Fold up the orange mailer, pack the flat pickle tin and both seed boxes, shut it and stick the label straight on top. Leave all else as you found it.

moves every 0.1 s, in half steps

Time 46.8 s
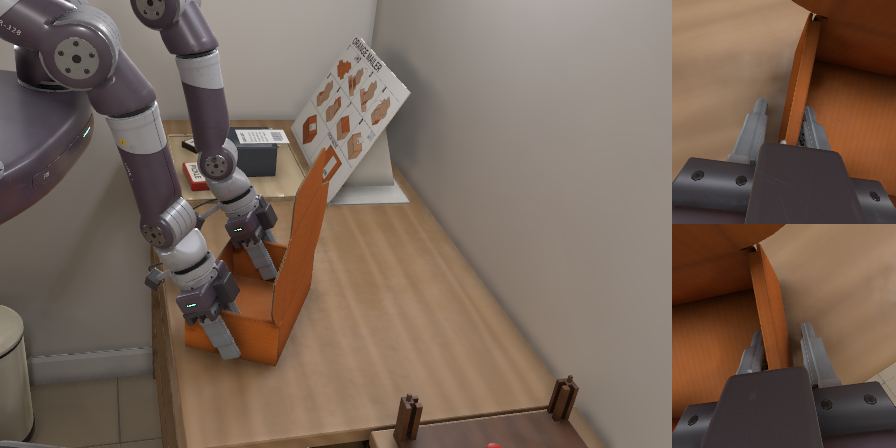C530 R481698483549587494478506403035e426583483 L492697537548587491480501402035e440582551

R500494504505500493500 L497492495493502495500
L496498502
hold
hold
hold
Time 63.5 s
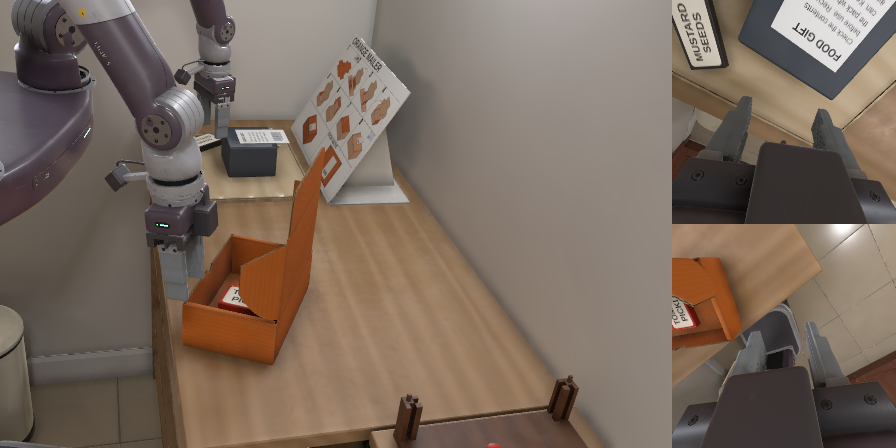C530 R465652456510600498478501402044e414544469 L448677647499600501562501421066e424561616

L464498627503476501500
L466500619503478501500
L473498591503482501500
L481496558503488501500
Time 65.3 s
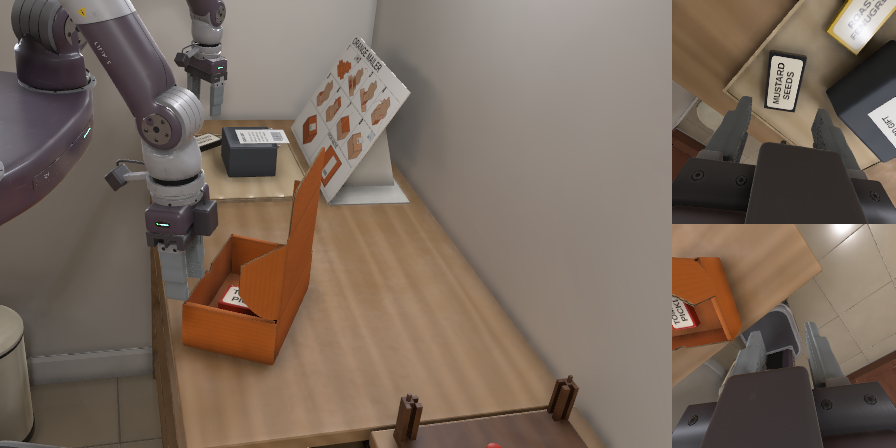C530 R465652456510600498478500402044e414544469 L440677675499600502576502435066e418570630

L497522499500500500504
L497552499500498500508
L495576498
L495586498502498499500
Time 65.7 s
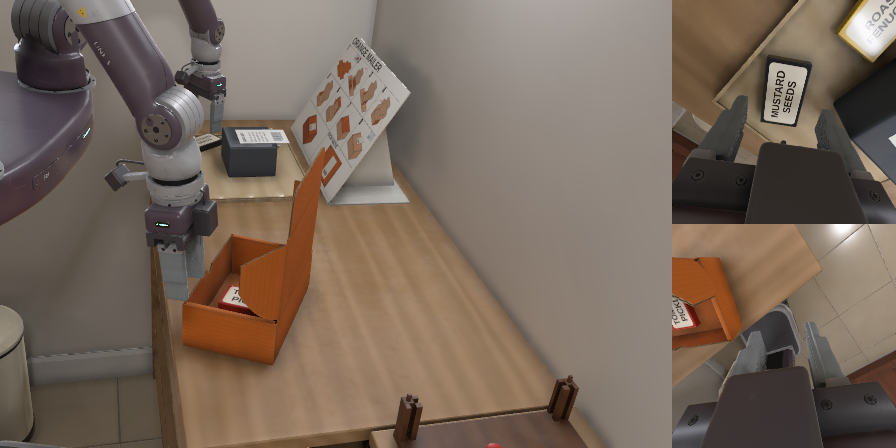C530 R465652456510600498478500402044e414544469 L439690675498600501576502435074e419578633

L497572499502498499500
L499550498
L499524498
hold
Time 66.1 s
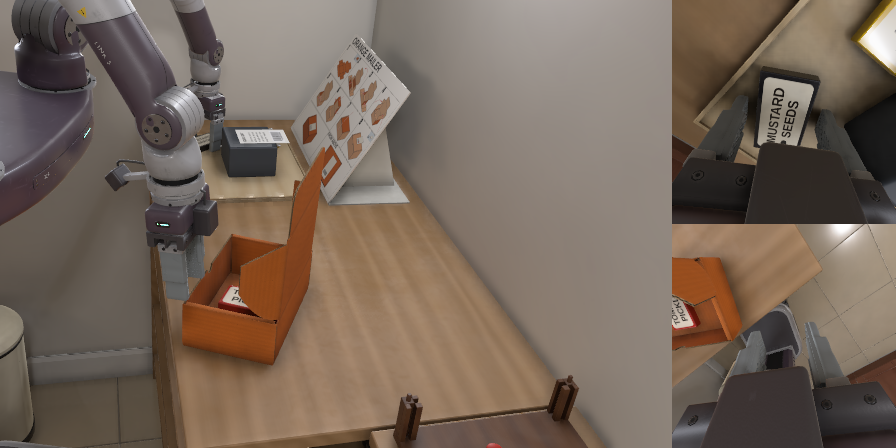C530 R465652456510600498478500402044e414544469 L439700675499600502577502436074e421587635

hold
L497496499500500500474
L497500499
hold
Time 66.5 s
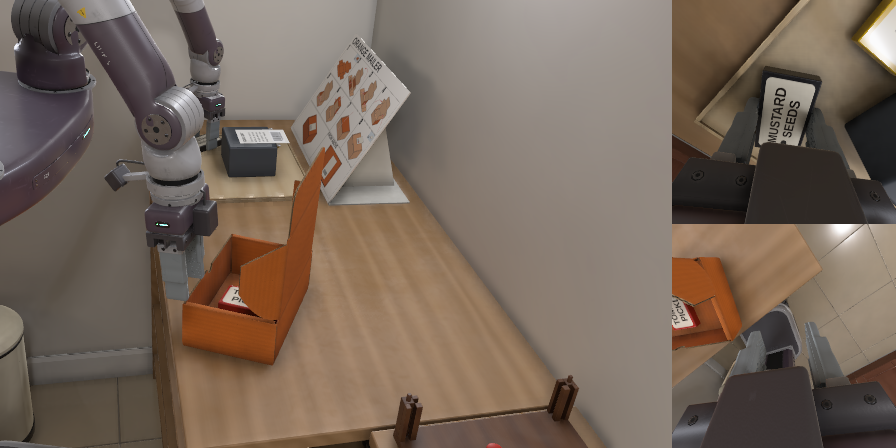C530 R465652456510600498478500402044e414544469 L439700675498600502577502436051e421588635

hold
hold
L499500498500500500496
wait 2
L499480498
L498456496
L498420492
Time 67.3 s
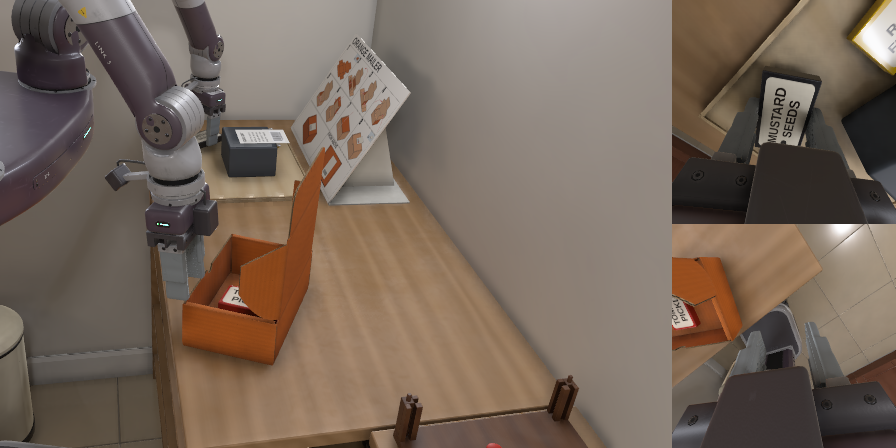C530 R465652457510600498478500402044e414544469 L439696675498600502577502436051e420584634

L501392479500504500500
L511402441500512500500
L522432403498518501500
L529462381498522501500
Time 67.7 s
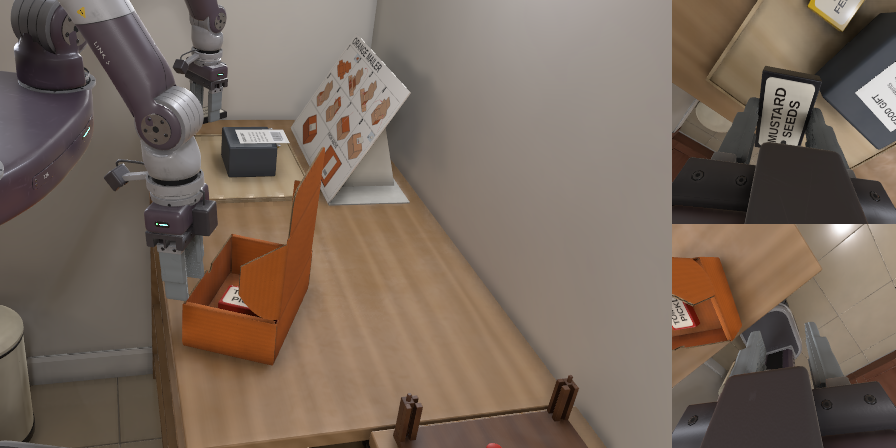C530 R465652456510600498478500403044e414544469 L442677663499600503572503430051e420565624

L533484371498526501500
L532496369497526499500
L530498365497526499500
L530498365497526499500
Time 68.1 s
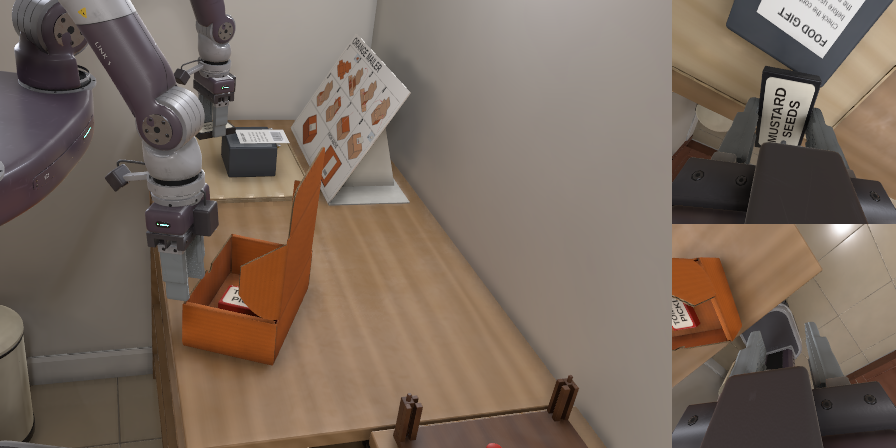C530 R465652456510600498478500402044e414544469 L450675636499600503557503418051e426557609

L531498367497526499500
L530500365497526499500
L529500368497526499500
L531498367497526499500
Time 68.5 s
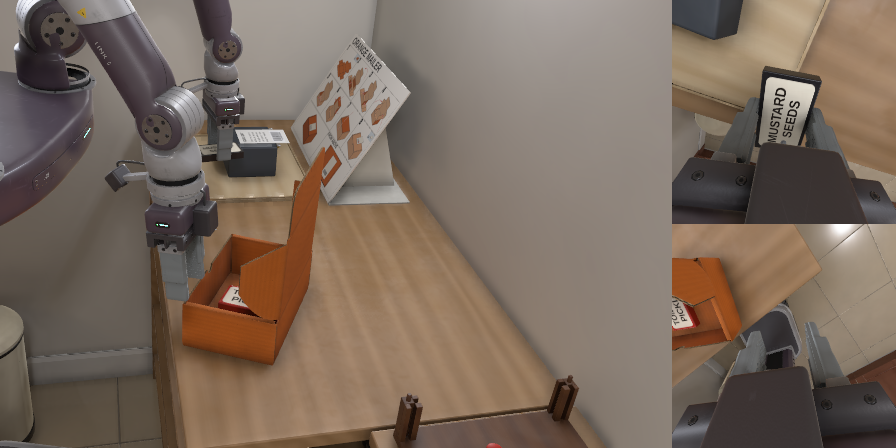C530 R465652456510600498478500402044e414544469 L458675607500600504540504408051e432554592

L532498369497526499500
L530500365496526500500
L529500366496526500500
L529500368497526499500
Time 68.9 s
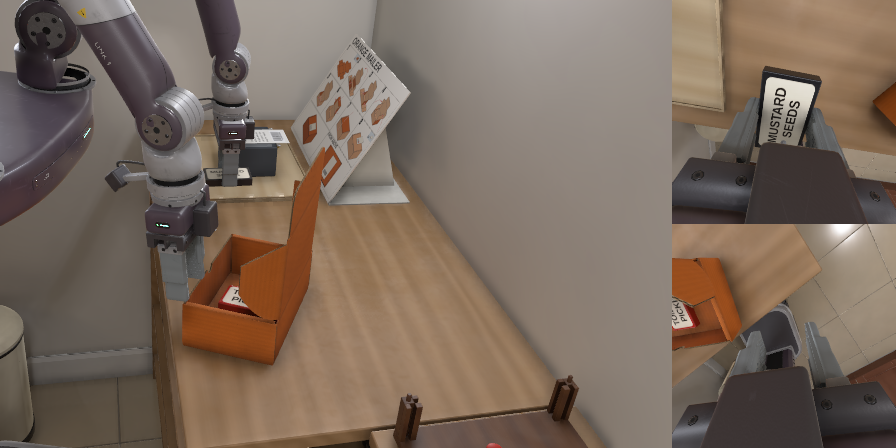C530 R465652456510600498478500402044e414544469 L466675579500600503522503402051e436554575

L531500367497526499500
L531498367496526500500
L532498369496526500500
L532500369497526499500
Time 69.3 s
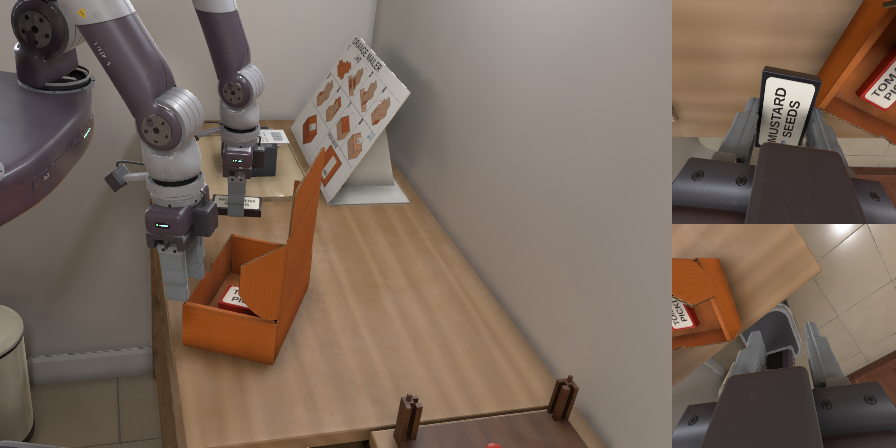C530 R465652456510600498478500402044e414544469 L473675550501600503502503400051e439557557

L530500370498526501500
L530500370498526501500
L530508374497526499500
L522538403497520499500
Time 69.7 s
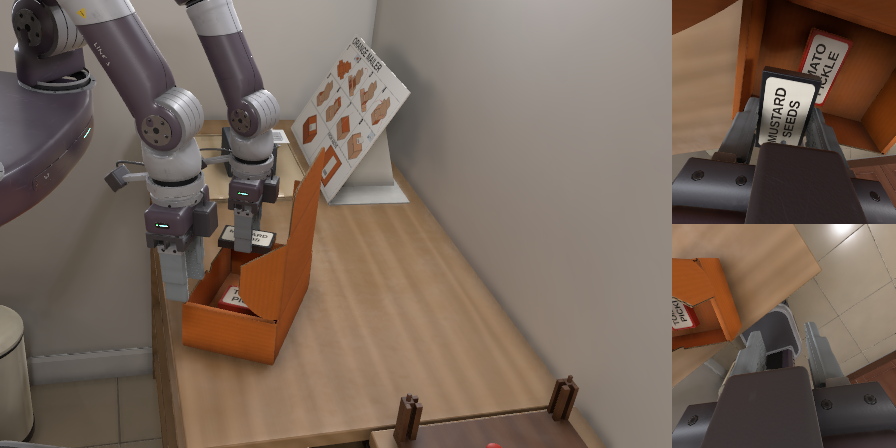C530 R465652456510600498478500403044e413544469 L481676522501600503483503402051e442564542

L514570438497512499500
L508580470497506499500
L500572491
L496552502
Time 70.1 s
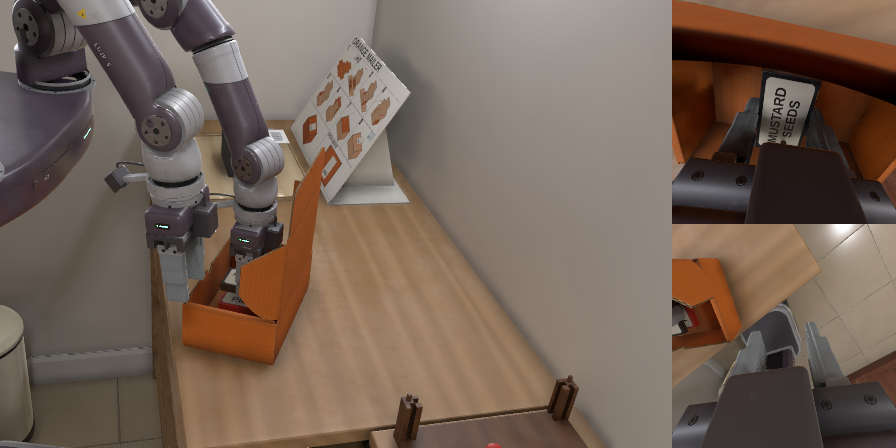C530 R465652456510600498478501402044e413544469 L483691513500600502477502403051e446578535

L497528504
L498512501
L498502501499500498510
L498498501499500498508
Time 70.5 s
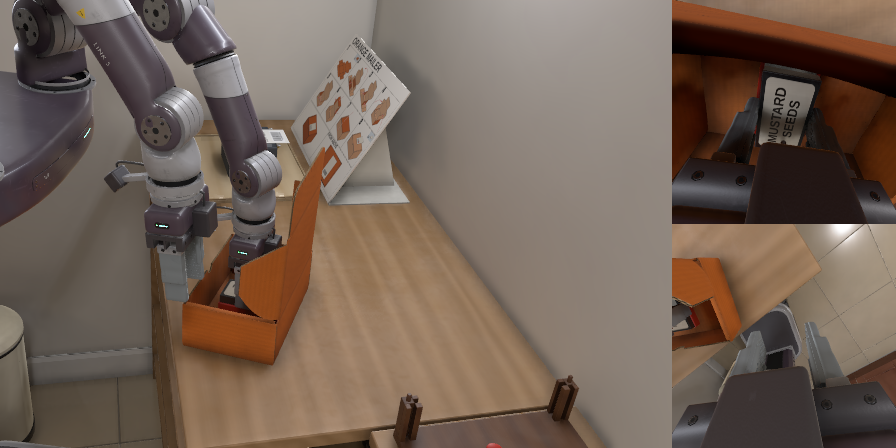C530 R465652456510600498478501403044e413544469 L483695513501600502477502403061e447581534

L499490503500500500509
L499456503
L497420508
L494410534500496500500
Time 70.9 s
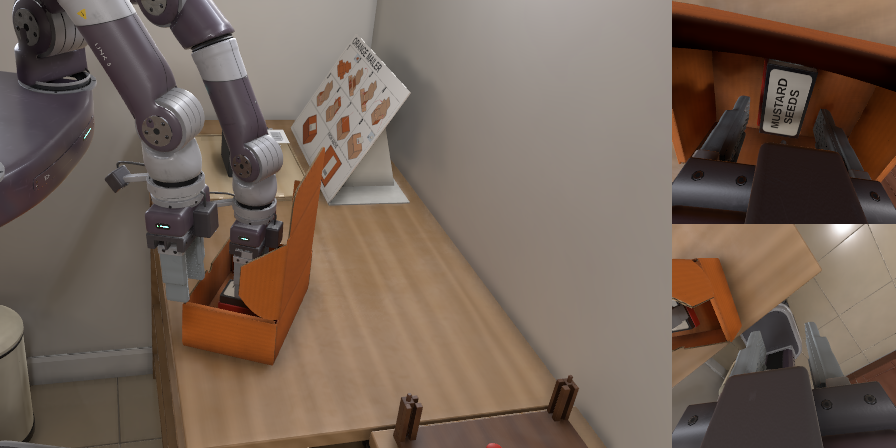C530 R465652456510600498478501402044e413544469 L483686514502600502477502403070e445574536

L493420568500492500500
L492454602499486498500
L492484626501484497500
L492498635501482497500
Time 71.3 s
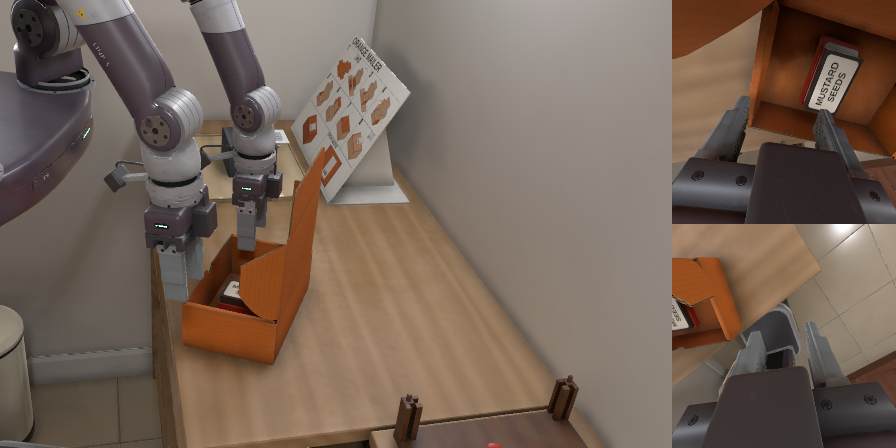C530 R465652456510600498478501402044e414544469 L481676533503600501486502401070e442561549

L490500636501482497500
L488500637501482497500
L488500637501482497500
L488500637501482497500
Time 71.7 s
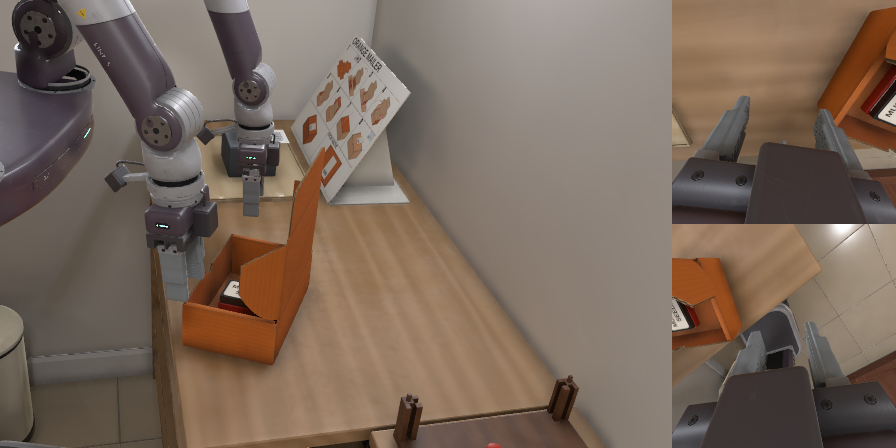C530 R465652456510600498478501402044e414544469 L479676563505600501499501400070e442558566

L489498634503482496500
L492498635503482496500
L492500635501480497500
L493502637501480497500
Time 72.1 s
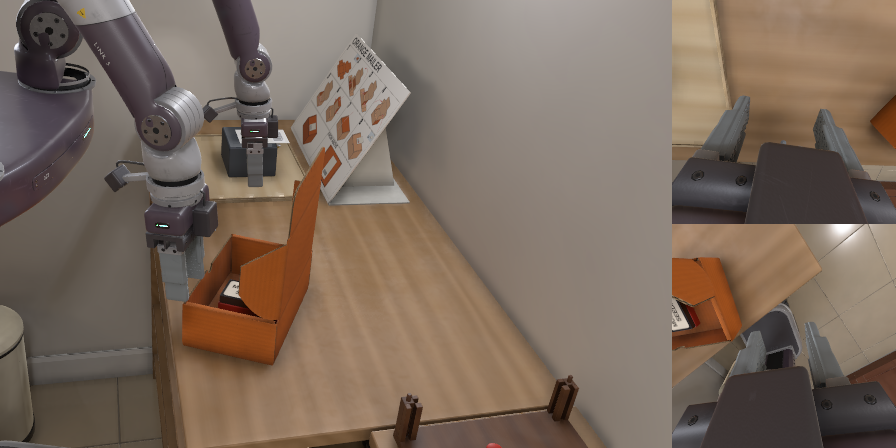C530 R465652456510600498478501402044e414544469 L477676592507600501513500401070e440557584

L495500636503482496500
L496500638503482496500
L495500636503482496500
L492500635503482496500
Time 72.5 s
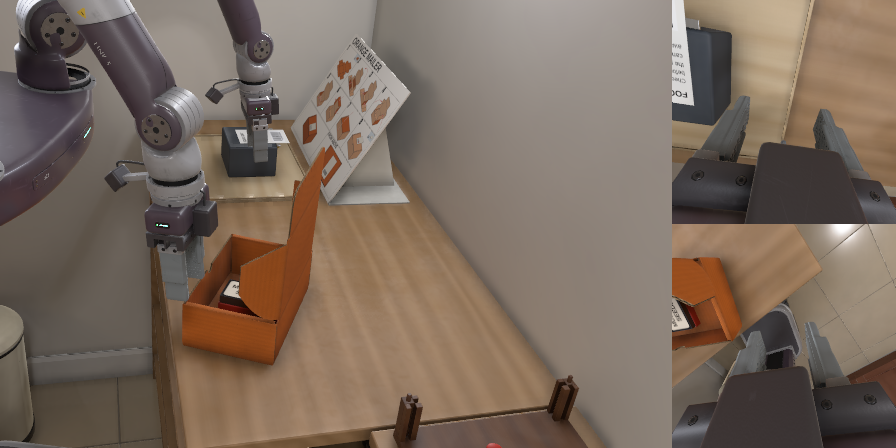C530 R465652456510600498478501402044e414544469 L476676621510600502526499404070e438561601

L494502634503482496500
L495502636503482496500
L494500634501480497500
L494500634501480497500
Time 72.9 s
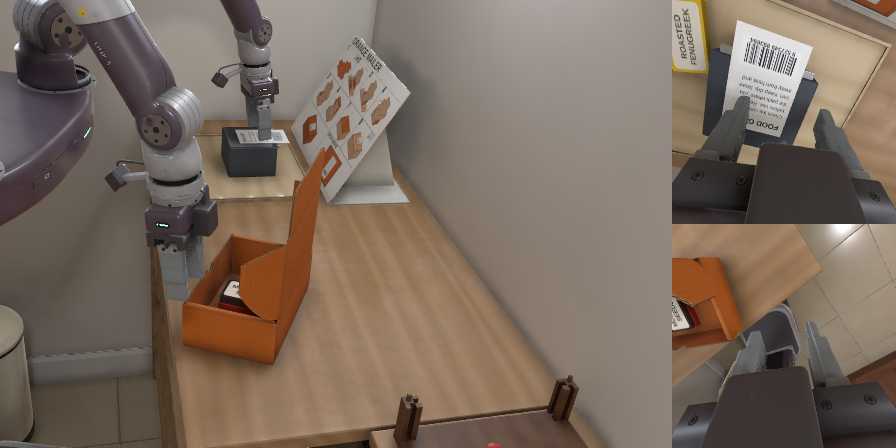C530 R465652456510600498478501402044e414544469 L475677650511599503539498408070e435568616

L495500636503482496500
L495500631503482496500
L494500621503484496500
L494500594503488496500
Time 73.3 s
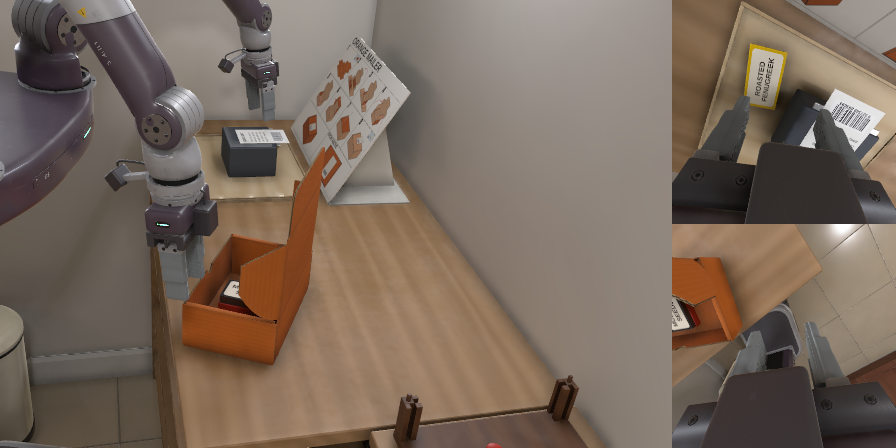C530 R465652456510600498478500402044e414544469 L474677679513599504551497414070e432581630

L496498560502492499500
L498498528502494499500
L497498508
hold
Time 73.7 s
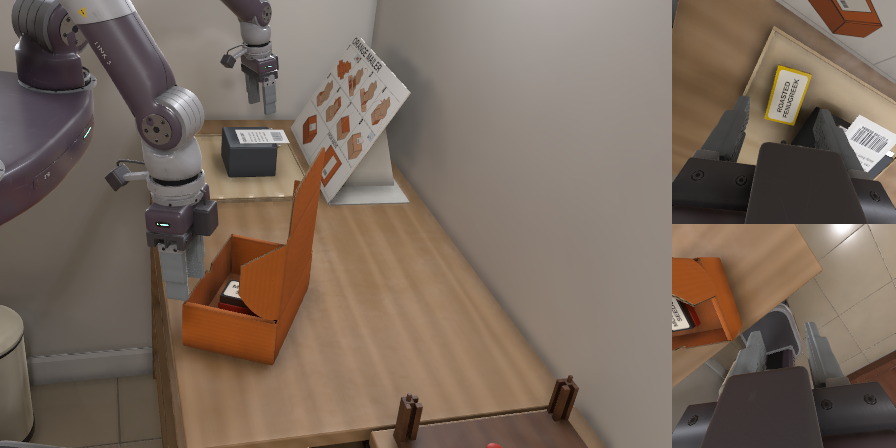C530 R465652456510600498478500402044e414544469 L473677687513599505554497416070e431586634

hold
hold
hold
hold
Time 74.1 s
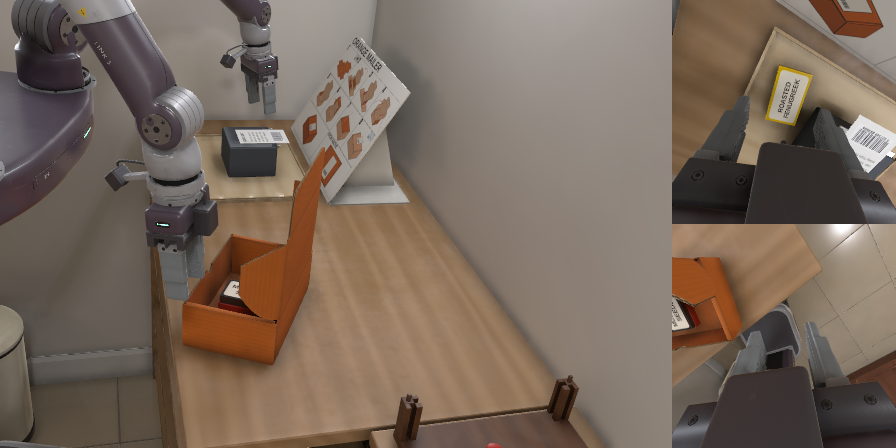C530 R465652456510600498478500402044e414544469 L473677687513599506554497416070e431586634

L500498500
hold
hold
hold
L501512493500512500500
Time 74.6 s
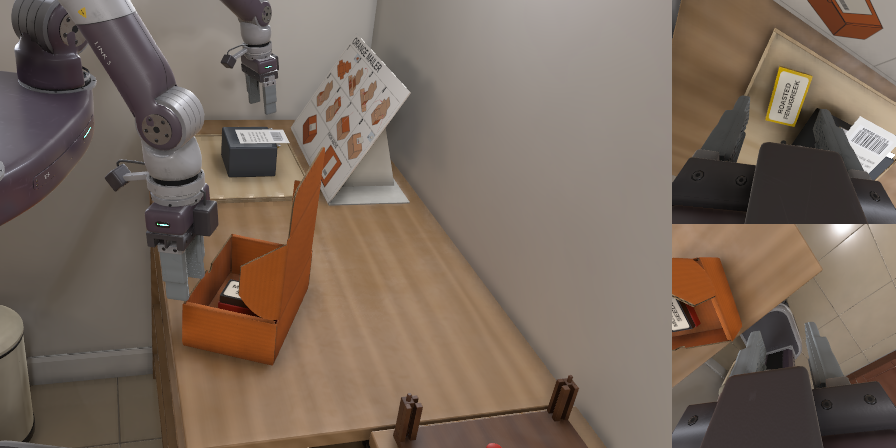C530 R465652456510600498478500402044e414544469 L474677687514599506554497416070e431587634

L506530488503522501497
L509552491503516501500
L509566496
L508566498
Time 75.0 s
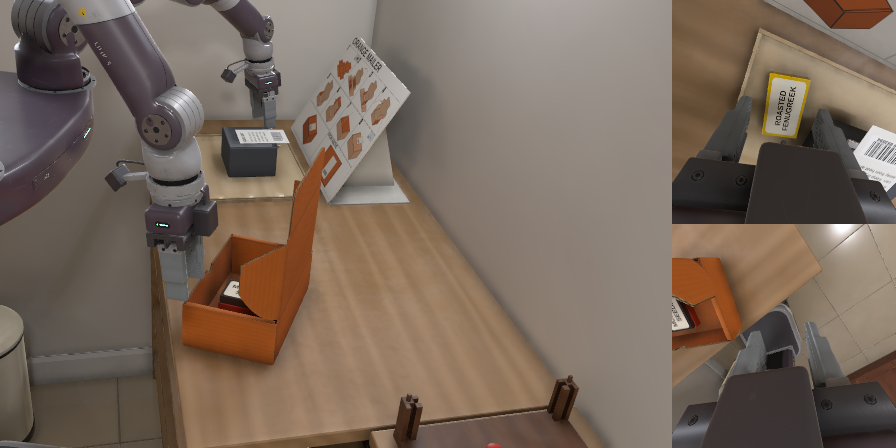C530 R465652456510600498478500402044e414544469 L476688686513599505545498411067e433596634

L506556499
L504540500
L502526499
L501514497
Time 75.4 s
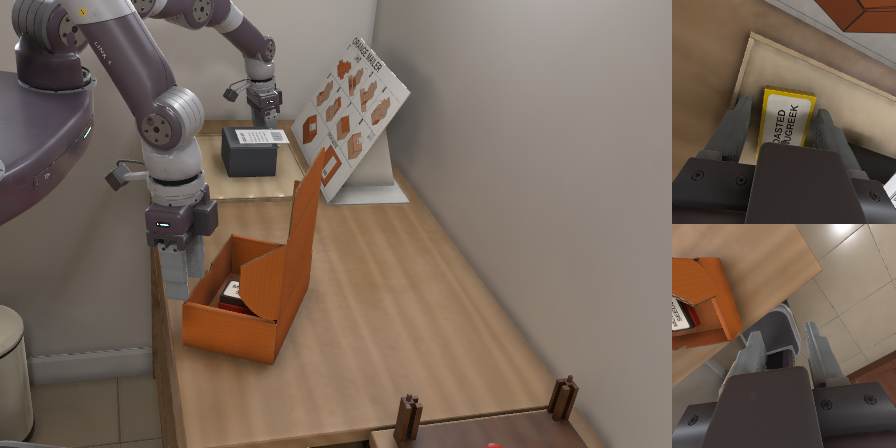C530 R465652456510600498478500402044e414544469 L477698686513599505545498411067e434606635

hold
hold
L497498499500500500481
hold
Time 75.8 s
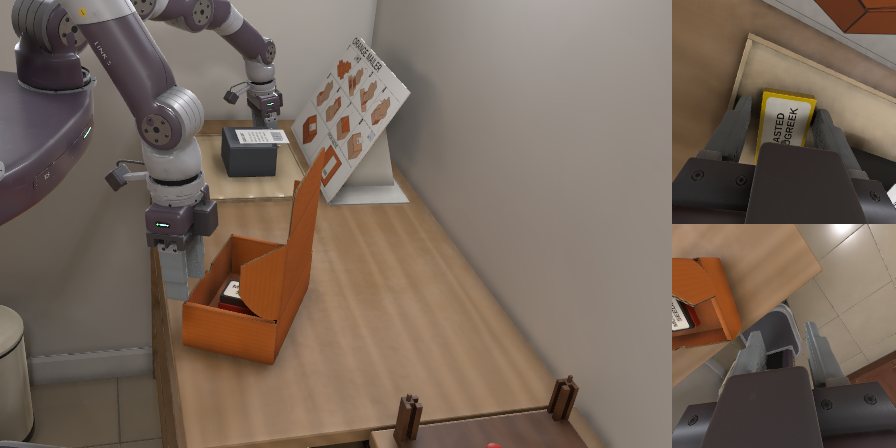C530 R465652456510600498478500402044e414544469 L477699686513599505545499411059e434607635

L497500499
hold
hold
L498500496500500500496
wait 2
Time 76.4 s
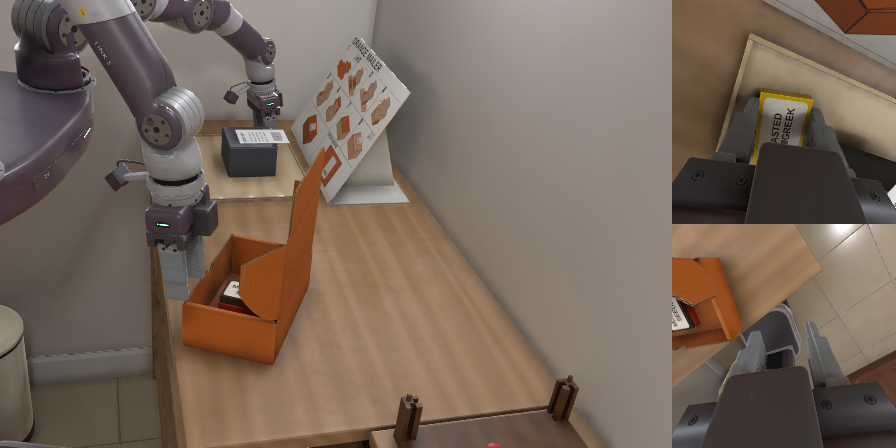C530 R465652456510600498478500402044e414544469 L477699686513599505545498411051e434608635

L494478496
L491452495
L486412498
L481388489
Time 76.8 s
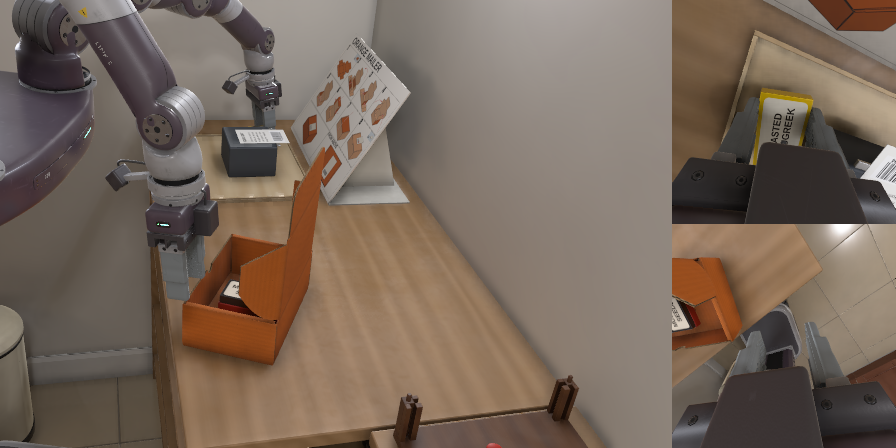C530 R465652456510600498478500402044e414544469 L476690686514599505545499411051e433597634

L485400450500506500500e489390468
L490436407500510500500e494404447
Re502500499 L498468377500514500500e501418437
L500488362498516501500
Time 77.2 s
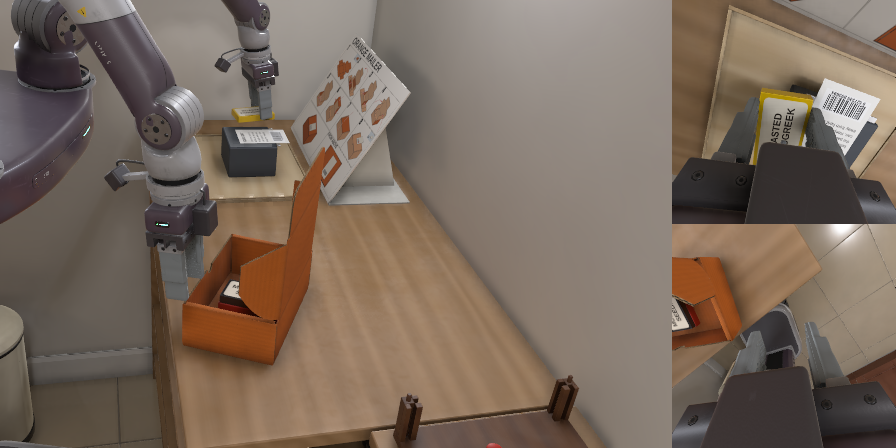C530 R465652456510600498478500403044e414544469 L474675669515599506539500408051e432574624

L501496360498516501500
L501498360498516501500
L502498361498516501500
L501498360498518501500
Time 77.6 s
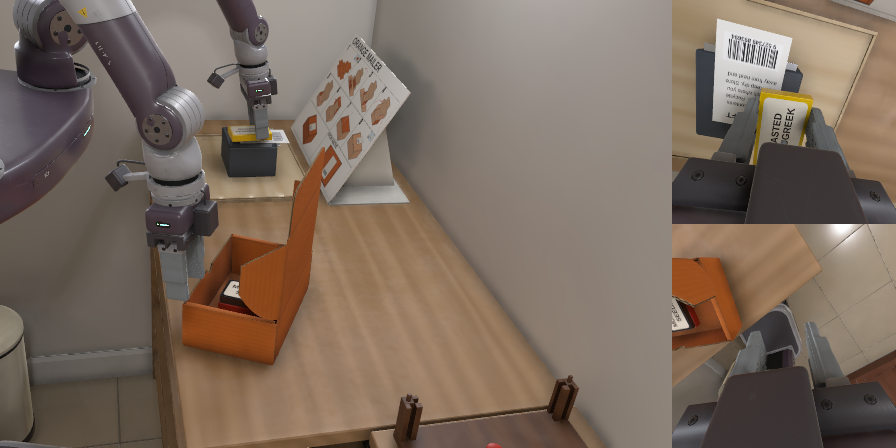C530 R465652456510600498478500402044e414544469 L476675639515599504528500404051e433564609

L501498360500518500500
L501498360500516500500
L502498361498516501500
L504498361498516501500
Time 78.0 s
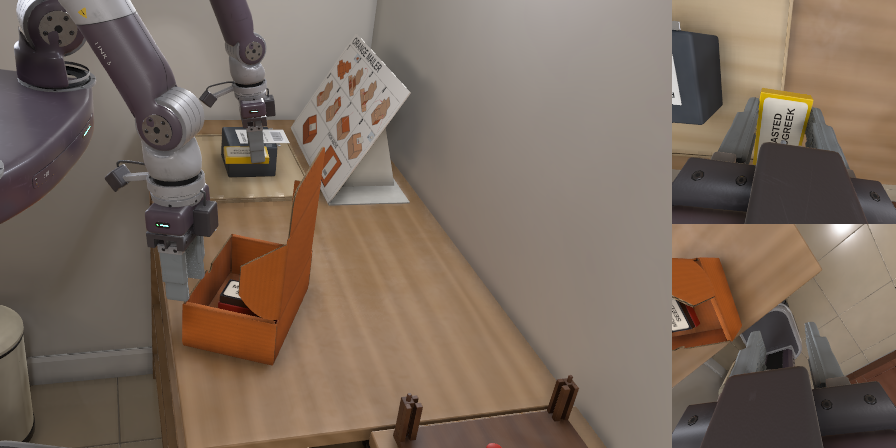C530 R465652456510600498478500402044e414544469 L477675609515599503516501401051e436558593

L505496360499518498500
L507498359497518499500
L509498358498516501500
L512498359498516501500
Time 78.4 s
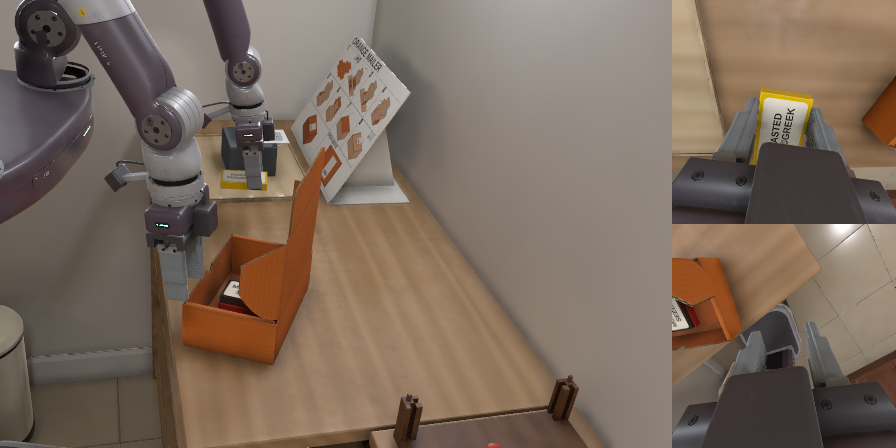C530 R465652456510600498478500403044e414544469 L479675579515599502504502400051e438556575

L515498357498518501500
L516498359497518499500
L516498359499516498500
L514498360500516500500
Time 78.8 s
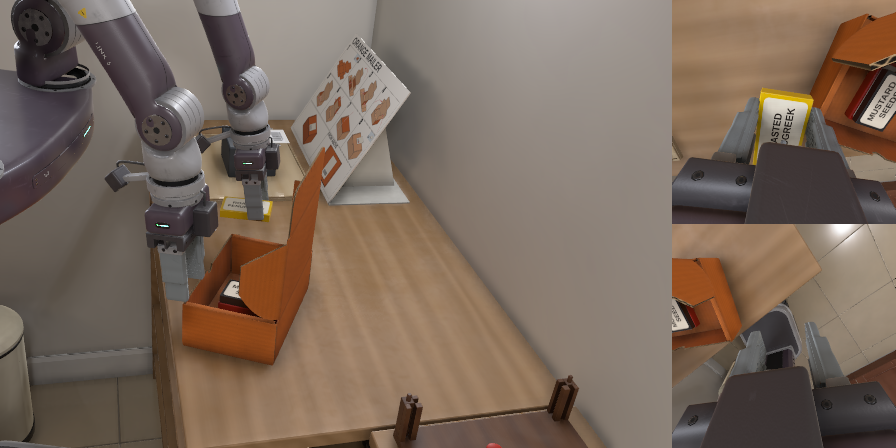C530 R465652456510600498478500402044e414544469 L483675549515599501492502400051e439558557

L515498362498516501500
L515502366497516499500
L514518378497514499500
L511536399497512499500
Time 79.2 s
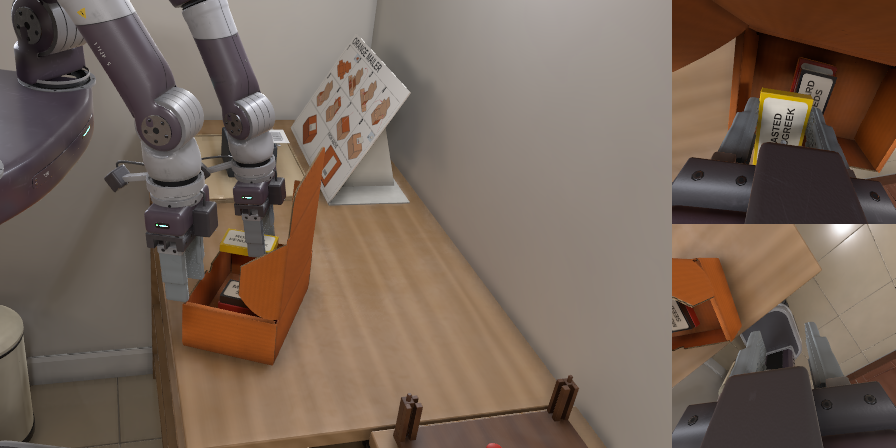C530 R465652456510600498478500402044e414544469 L486677520515599500481503402051e441565541

L505556442497508499500
L500566482
L499552498
L499530503
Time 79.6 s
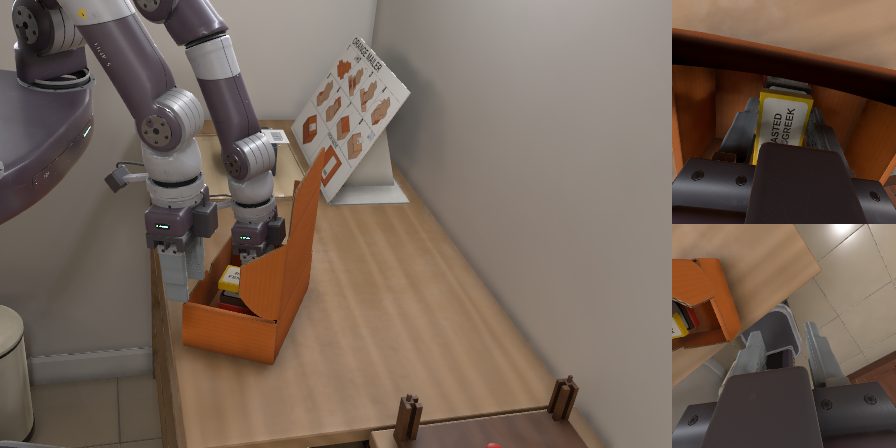C530 R465652456510600498478501403044e414544469 L487689512515599499477502403051e444576536

L498512501
L498502501500500500510
hold
L499488503500500500515
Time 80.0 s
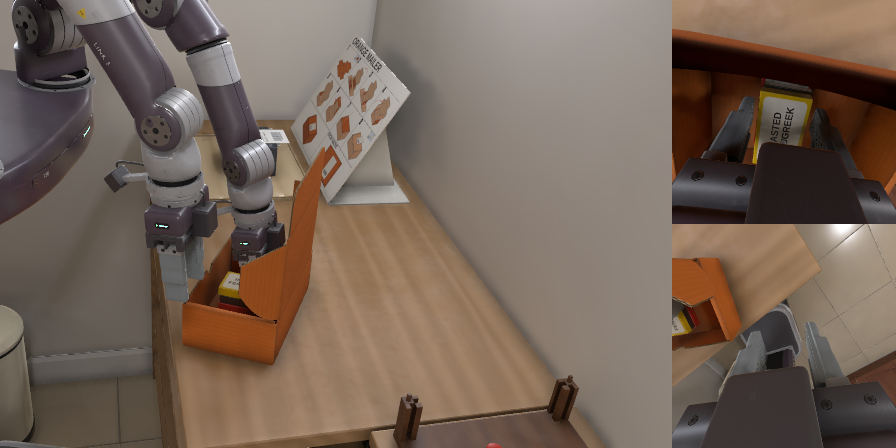C530 R465652456510600498478501403044e414544469 L487691512515599499477502403061e444577535

L499450503
L498414501
L496416502
L496438502
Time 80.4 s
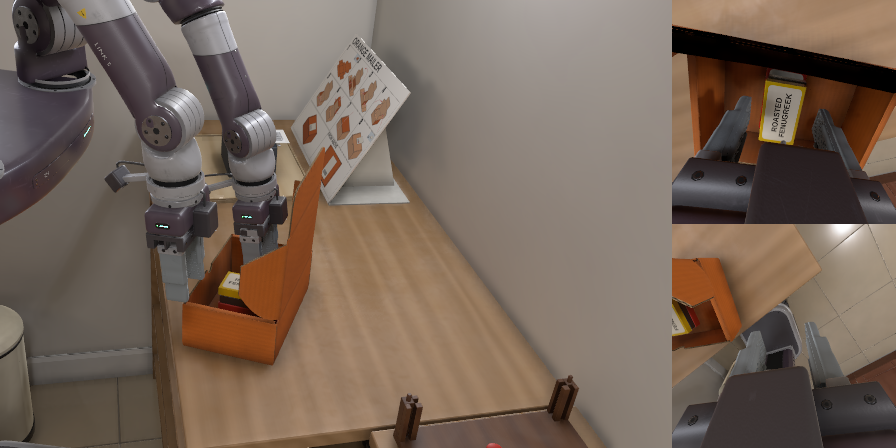C530 R465652456510600498478501402044e414544469 L487677512515599498477502403068e441567538

L499466503
hold
hold
hold
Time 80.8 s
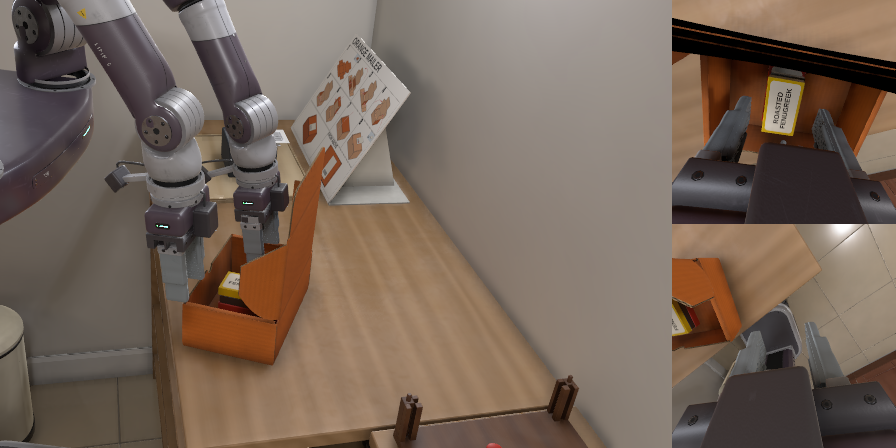C530 R465652456510600498478501402044e414544469 L488673512515599499477502403068e440564538

hold
hold
L496498502
L497498504
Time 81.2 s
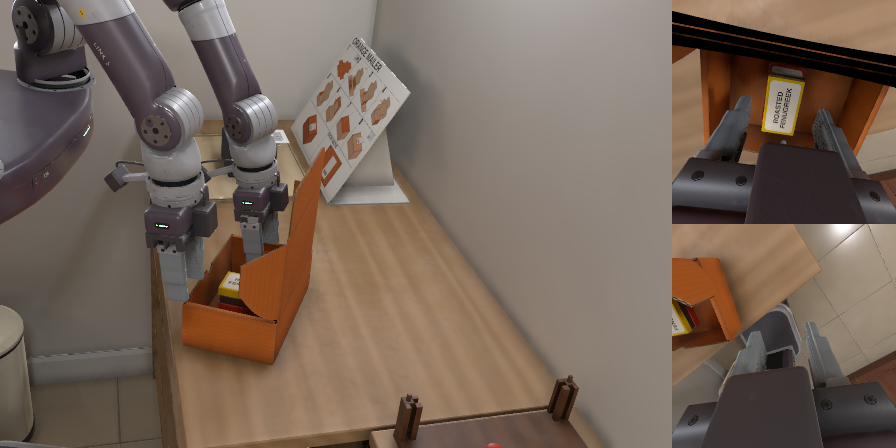C530 R465652456510600498478501402044e414544469 L487673512515599499477502403068e440564538

hold
hold
hold
R504494503496494491500 L495482509496502495500
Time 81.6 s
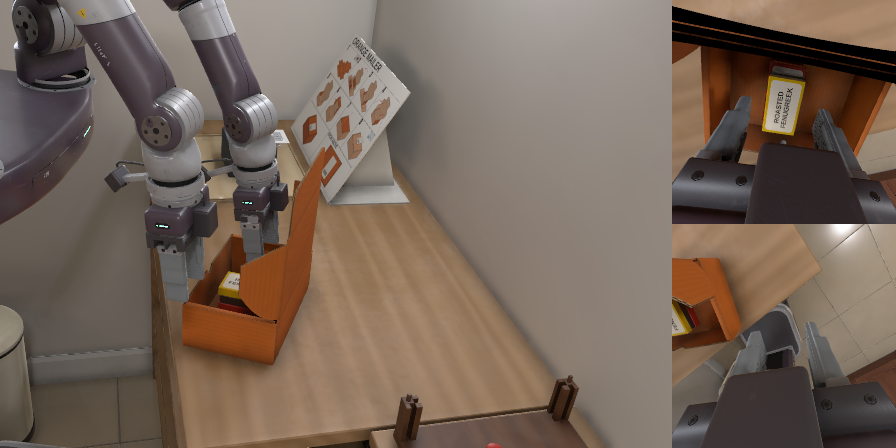C530 R465652456511599498478500402044e414544469 L487672513515599498477502403068e440564539

R512490506492488479500 L494462521491504491497
R520482510486478462500 L491438536485508483500
R528476513480472450500 L490418547482512473500
R531476514476470445500 L494410556486514462500e426436567
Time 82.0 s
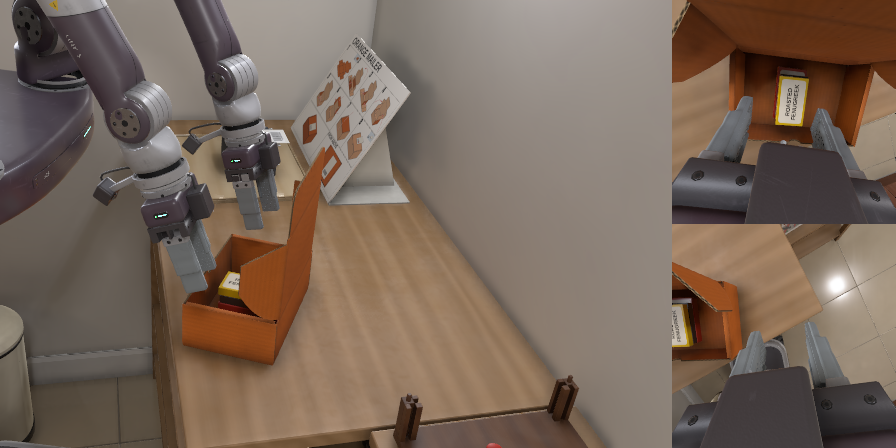C530 R471649458540591491494493400044e406542472 L486658521531594486470496405065e431551548

R532478511475470448500 L498416556491514458500
R521484507484480468500 L499448534495510471500
R508492503494494487500 L501482511
Re550470489 Le473526513
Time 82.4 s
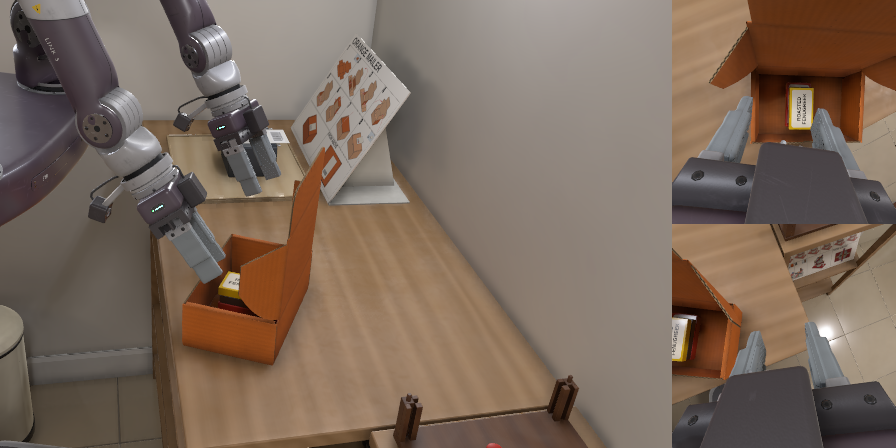C530 R474646459559580489503483401044e403542473 L485649527546587481464498407065e419546557

R502500499500500500500e552470488 Le469534515
R503500501500498500500e520492495 L500498504499500498496
R506498504498494492500e506502495 L501486515499504489500
R512492506497488484500 L499472516496508482500
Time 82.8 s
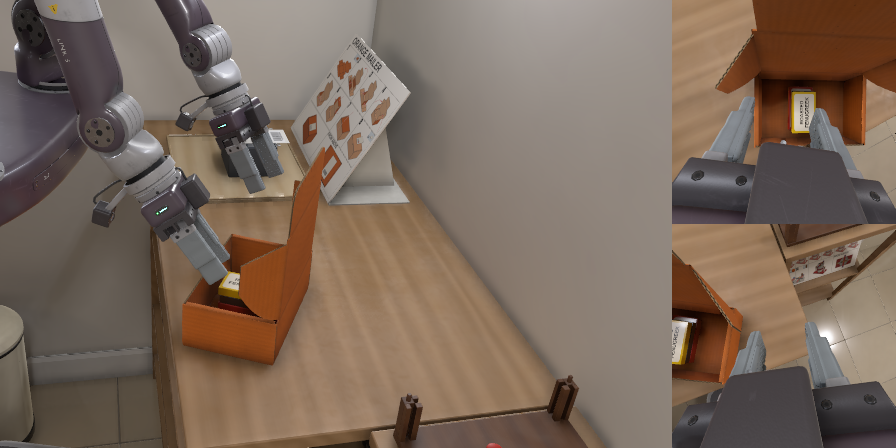C530 R476646459562578490506482402044e410539471 L486647528550584479462500408061e413549560

R514492506498486483500 L502470528498506477500
R517494507498486483500 L508472534501504475500
R517494507498484483500 L507470532501504475494
R520496508506480488500 L515472535497508479500
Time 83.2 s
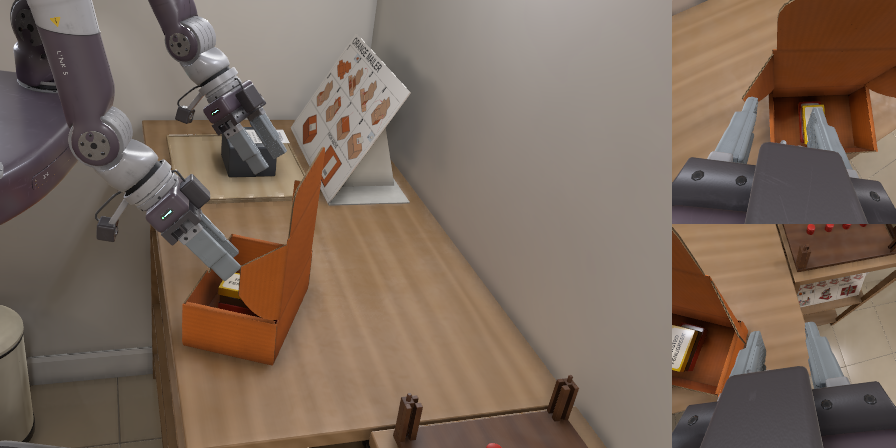C530 R480645461572569498516481403044e412541469 L488640535563574476458506409055e410545563

R522498509513474496500 L523478538489516487500
R525500510519472502500 L525484539486520494500
R525502510519470506500 L526488536484522494490
R528506516514458511500 L541500534488536499500
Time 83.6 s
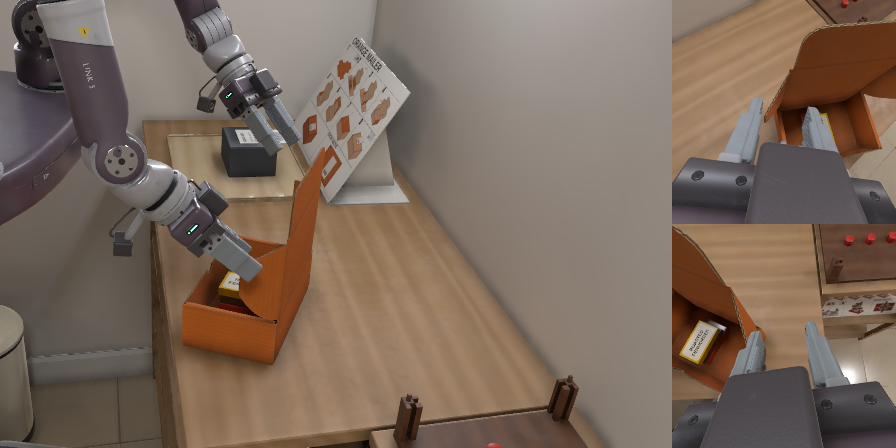C530 R486645463568570523538494408044e419542462 L494637543562567458444500417045e418541569

R527512518510446515500 L554516534495554507500
R522516514503452516500 L555536527506562508500
R516514510498466514500 L551548518516562506500
R505504506497480508500 L537540509519550502500
